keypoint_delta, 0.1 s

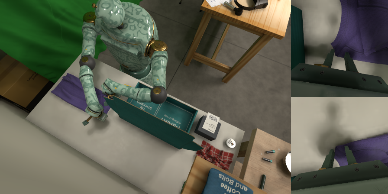R -275 1062 303, -8 100 5, -87 -9 48, 34. L -203 1060 438, -8 100 4, -88 -9 47, 33. Base. Camera 1864, 2 92 39, 100 -2 0

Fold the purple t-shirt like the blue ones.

R499503501 L499503500 B500500500
